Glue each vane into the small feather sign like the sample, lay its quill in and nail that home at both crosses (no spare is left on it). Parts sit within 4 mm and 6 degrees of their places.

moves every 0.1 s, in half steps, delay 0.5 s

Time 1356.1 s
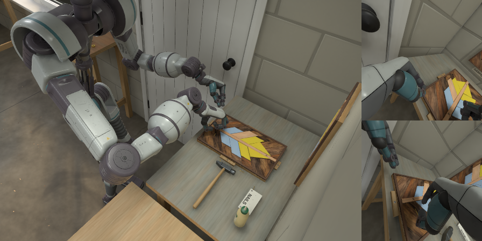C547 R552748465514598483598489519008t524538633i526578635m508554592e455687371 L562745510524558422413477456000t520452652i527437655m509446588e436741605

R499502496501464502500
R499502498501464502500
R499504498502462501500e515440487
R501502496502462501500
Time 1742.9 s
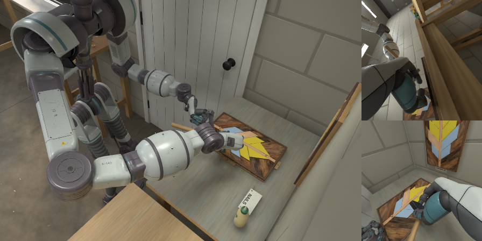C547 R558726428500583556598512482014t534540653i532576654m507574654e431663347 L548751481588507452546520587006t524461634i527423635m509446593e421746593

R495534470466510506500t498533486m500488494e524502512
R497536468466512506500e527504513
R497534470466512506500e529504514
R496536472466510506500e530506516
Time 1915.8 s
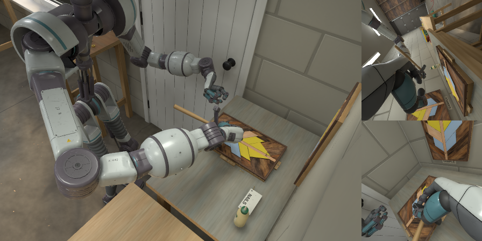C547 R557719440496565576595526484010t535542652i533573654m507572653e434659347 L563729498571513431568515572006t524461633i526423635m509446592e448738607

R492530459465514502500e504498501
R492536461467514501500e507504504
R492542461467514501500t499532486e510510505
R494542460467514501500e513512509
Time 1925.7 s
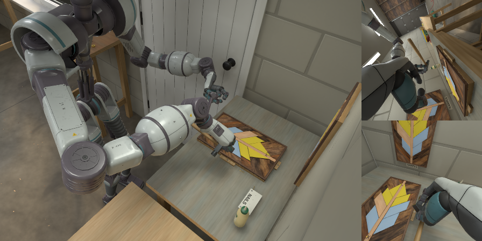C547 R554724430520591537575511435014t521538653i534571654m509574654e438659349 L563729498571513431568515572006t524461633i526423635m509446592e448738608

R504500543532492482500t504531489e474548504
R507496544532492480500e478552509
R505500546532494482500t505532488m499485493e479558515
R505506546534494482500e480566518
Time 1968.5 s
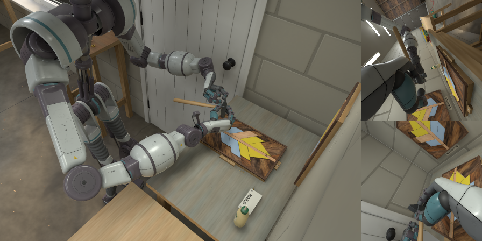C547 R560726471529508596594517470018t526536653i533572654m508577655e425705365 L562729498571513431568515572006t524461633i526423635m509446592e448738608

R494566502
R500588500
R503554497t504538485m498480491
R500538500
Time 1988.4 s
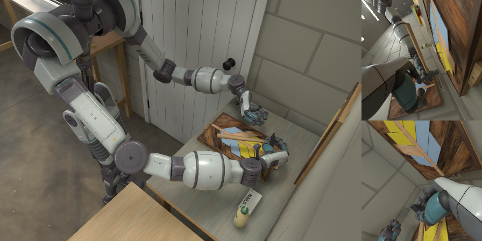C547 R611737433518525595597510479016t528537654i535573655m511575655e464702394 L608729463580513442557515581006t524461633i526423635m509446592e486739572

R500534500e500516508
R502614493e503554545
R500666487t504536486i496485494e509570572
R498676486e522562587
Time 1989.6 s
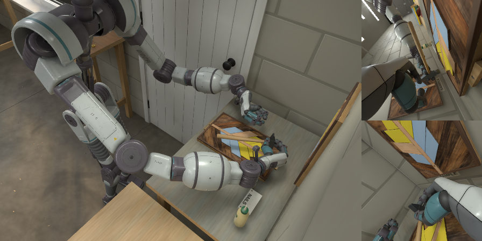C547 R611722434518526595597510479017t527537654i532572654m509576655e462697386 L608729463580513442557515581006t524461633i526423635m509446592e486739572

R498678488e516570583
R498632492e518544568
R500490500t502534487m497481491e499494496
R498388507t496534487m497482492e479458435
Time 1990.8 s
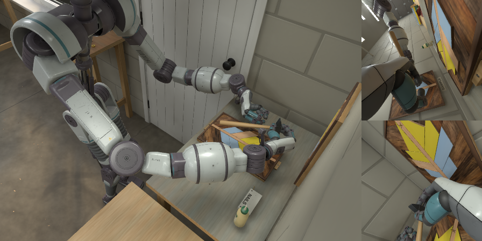C547 R611709434518527595597510478017t526537653i534572654m510576655e462690380 L608728463580513441557515581006t524461633i526423635m509446592e486739571

R498442507t497536486e486480467
R498364507e474450420
R504316507t499537486i497484494m498480491e486422417
R499410504e495458464
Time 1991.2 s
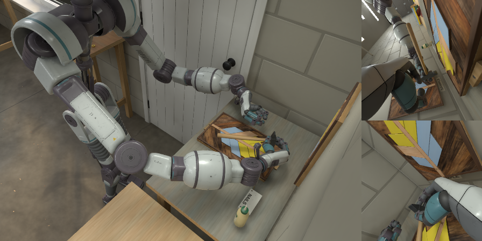C547 R611738432518526595597510479017t529536654i534572654m510576655e464702394 L608729463580513442557515581006t524461633i526423635m509446592e486739572

R496546501e501520516
R498608499t502536486m498479490e503548539
R503576495e504534534
R504534493e505512524
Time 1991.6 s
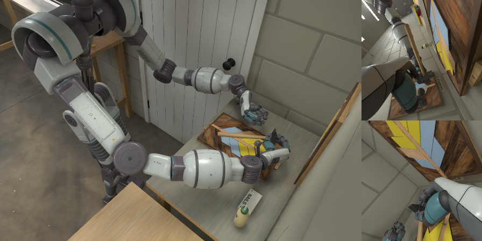C547 R612715434518526595597509478017t526537653i534572654m510577656e462694383 L609728463580513441557515581006t524461633i526423635m509446592e487739571

R495534497e503510518
R496520499t504536486i497486494m498480490e500506506
R500500500e500498500
Re500496500
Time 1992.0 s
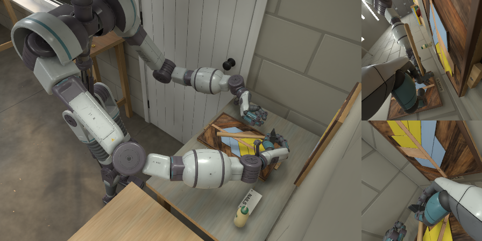C547 R612727433518526595597509479017t526536654i534571654m510576655e462699388 L609728463580513442557515581006t524461633i526423635m509446592e486739572

hold
hold
Rt504537485i496485494m497480490
hold
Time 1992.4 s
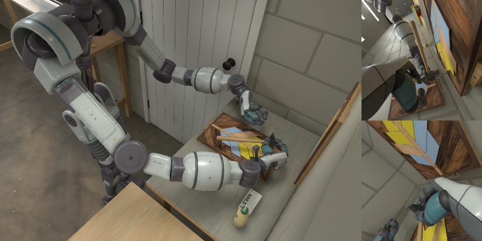C547 R611731433518526595597509479017t527536654i534572654m511576655e463700390 L608728463580513442557515581006t524461633i526423635m509446592e486739571

R501482502503502503500
R501458502t505538485i498484494m497480491
R501432502506502505500t506539484m497479490
R498420501506502507500e495462462
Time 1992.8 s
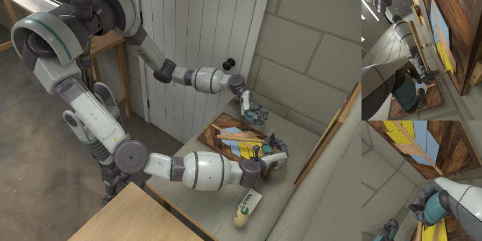C547 R611732433518526595597510479017t527536654i534572654m511576655e463700390 L608728463580513442557515581006t524461633i526423635m509446592e486739571

R499428502506500507500i497483493m500481491e498462465
R500446500504500505500e501470475
R501476502504500505500e500486487
R502492499t504538485e501496496
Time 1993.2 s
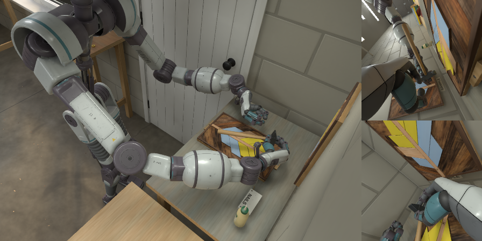C547 R611724433519525595597512478016t528537654i534572654m507575655e462698387 L608728463580513442557515581006t524461633i526423635m509446592e486739571

R501548496e502522520
R498618492e507550552
R497660490t504537485m499483492e513562573
R501658489e528548586
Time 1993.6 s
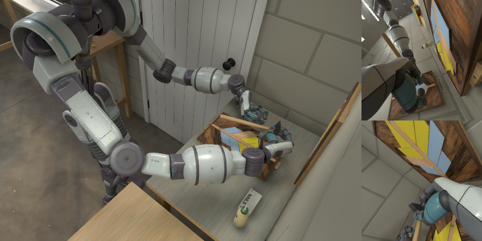C547 R611713434519522596596516478016t529536654i534572654m509574654e461692381 L608729463580513442557515581006t524461633i526423635m509446592e486739571

R501586496e519520551
R497474505t491536486i497485494e487492477
R496400507e468472426
R502340508e474444414
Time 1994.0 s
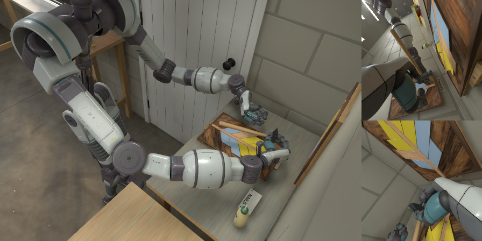C547 R611733432518522596596516478016t529536654i534572654m509574655e463701391 L608729463580513442557515581006t524461633i526423635m509446592e486739572

R502338506t497536486e490430432
R496414507t501536486m499480490e496458466
R497500505e499500498
R503576495e503536532
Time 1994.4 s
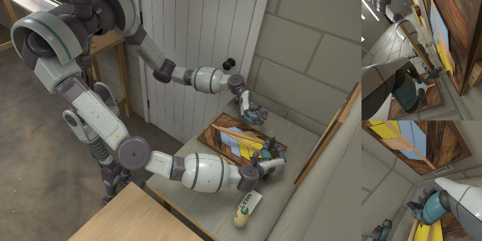C547 R611734433518522596596517478016t532536653i534572654m509574655e463701390 L608730463580514442557515581006t524461633i526423635m509446592e486739572

R501632489t502536486i497484494e509554560
R497662488e520558580
R497644490e531540583
R500536500t503536486e509508522
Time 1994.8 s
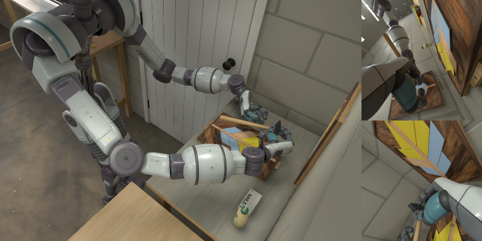C547 R611714434518523596596516478016t530536653i534572654m510575655e461693382 L608729463580513442557515581006t524461633i526423635m509446592e486739571

R496444507t489536487m497484493e477484451
R498376509e466462414
R504324507e481430416
R498364507t497535486i497485494e492438446
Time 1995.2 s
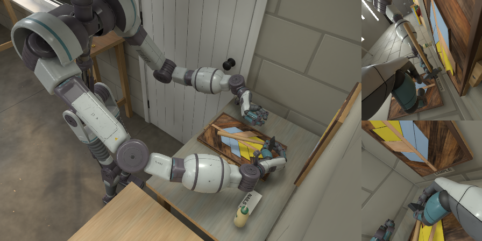C547 R611740431518520596596515478016t538536653i534572654m511573654e466703397 L608728463580513442557515581006t524461633i526423635m509446592e486739571

R496446507t500534487m498482491e498474478
R499536502e502518512
R503600491e506546542
R500646487t501535487e514558569
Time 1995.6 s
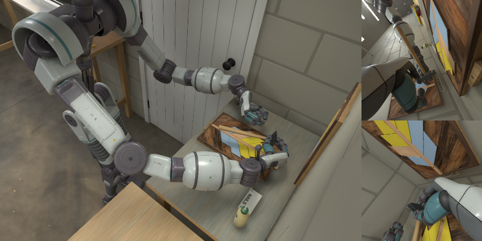C547 R612719433519522596596516477017t530536654i534572654m509575655e462695384 L609728462580513441557515581006t524461633i526423635m509446592e487739571

R498658488e525552582
R498614494t503536486m500482491e526528567
R499504502t494536486m500483492e498500501
R496428507e472482440
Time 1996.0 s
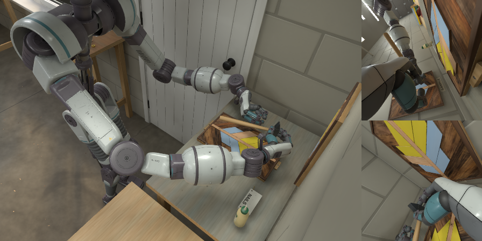C547 R611722433518523596596516478016t530536654i533572654m508574655e462697386 L608729463580513442557515581006t524461633i526423635m509446592e486739572

R500364508e471456415
R504326507t498536486m498482492e485428423
R498384507t501536486m498479490e495446454
R496464507e499482484
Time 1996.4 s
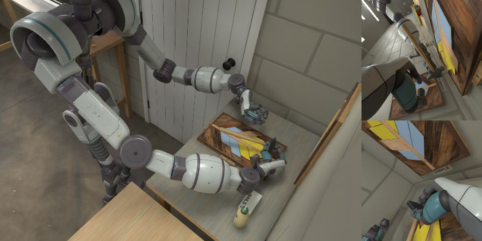C547 R611740432518521596596515478016t538537653i533573654m509573654e465702397 L608728463580513442557515581006t524461633i526423635m509446592e486739571

R500552500t502535486i498484494e501524518
R503608489e507548550
R498654488t503535486i497484494e515558573
R497660490e528548586
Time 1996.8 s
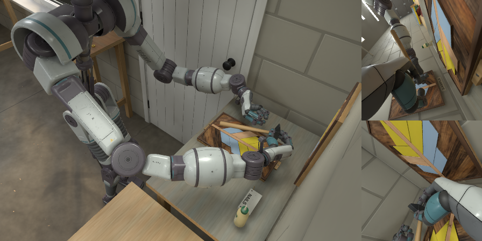C547 R611713433519522596596516477017t529537654i533573654m510575655e461692382 L608728462580513441557515581006t524461633i526423635m509446592e486738571

R499594496t504535486e523522556
R497486503t491535487m497483492e491496484
R496416507e469480430
R502354508e472452412
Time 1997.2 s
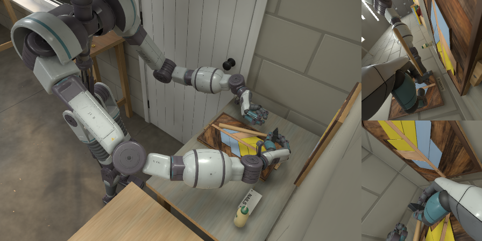C547 R611733432518522596596516478016t530537654i534573654m510575655e463701391 L608729463580513442557515581006t524461633i526423635m509446592e486739572

R504330507t497535487e488428426
R496398507e494452460
R495482506t501535486m499481491e498490492
R501564498e502530527
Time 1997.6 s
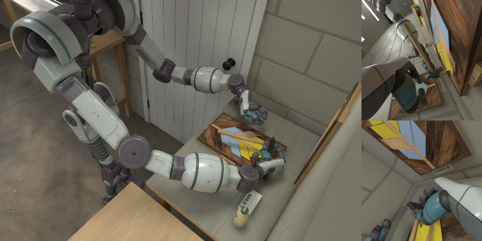C547 R611736433518522596596517478017t531537654i533573654m509574655e463702391 L608730463580514442557515581006t524461633i526423635m509446592e486739572

R503620489e508552556
R498660488t502535486e516558576
R498656488e532542586
R499568498e517514543
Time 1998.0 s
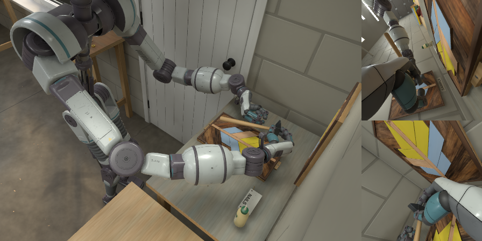C547 R610714434518523596596516478017t529537654i533572654m509575655e461693382 L608729463580513442557515581006t524461633i526423635m509446592e486739571

R493474506t490535487m497483493e483494470
R497402509e465476423
R504342507e474444414
R502338506t498535487m498481491e490430432
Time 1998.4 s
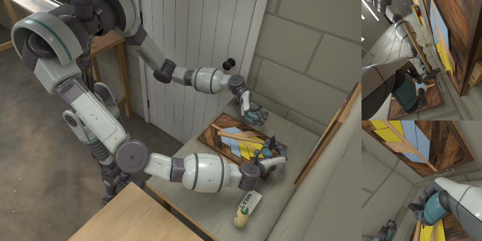C547 R612740431518520596596515478016t537536653i533573655m511574654e466703396 L608728463580513442557515581006t524461633i526423635m509446592e486739571

R494416508e496460466
R495500506t501534487i498485494e499500498
R503574495e503534530
R503626489e511552559
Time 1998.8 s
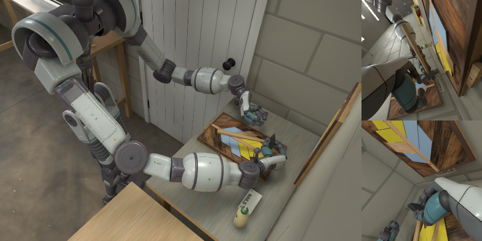C547 R612724433519522596596516478017t529537654i533573655m509576656e462698386 L609728463580513441557515581006t524461633i526423635m509446592e487739571

R499658490t502534487e519556578
R499648490e533540584
R498556499t503535487i498484494e515512535
R493470506t489535487e479492465
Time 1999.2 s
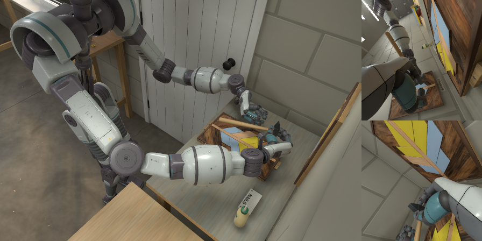C547 R611719433519523596596516478017t529537654i533573654m508575655e462695384 L608728463580513442557515581006t524461633i526423635m509446592e486739572

R497398509e466474420
R504342507e477444415
R502344506t497535486e491432434
R496418507e497462468
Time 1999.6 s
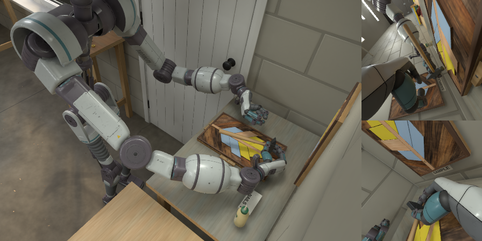C547 R611741432519520596596515478016t541537653i534573655m508573655e466702398 L608728463580513442557515581006t524461633i526423635m509446592e486738571

R497500505t500535487e499500498
R501576496e503534532
R503628489502500499500t501535487e509552560
R499656490e519554578
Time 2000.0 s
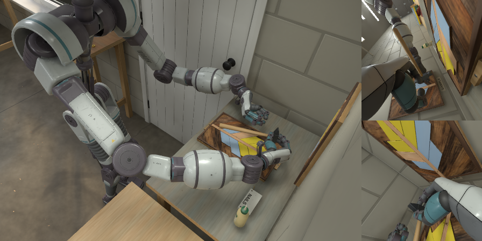C547 R611716433519522596596516477017t530537654i534573655m508575655e461694383 L609728462580513441557515581006t524461633i526423635m509446592e487739571

R497650490t502534487e533540584
R498556499e515512535
R493470506t488534488i497485494m500484493e479492465
R497400509e466476420
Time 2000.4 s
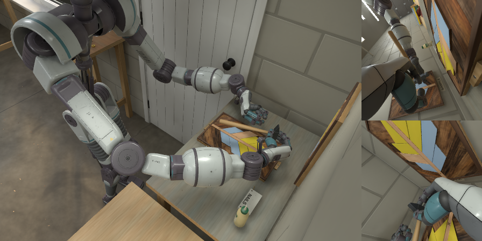C547 R611728433518522596596516478017t531537654i534573655m508575655e462699388 L608728463580513442557515581006t524461633i526423635m509446592e486739571

R504342507e477446415
R502342506t498533487m498482491e491432436
R496416507t502532488i498487495e497460468
R497498505m498482491e499498498
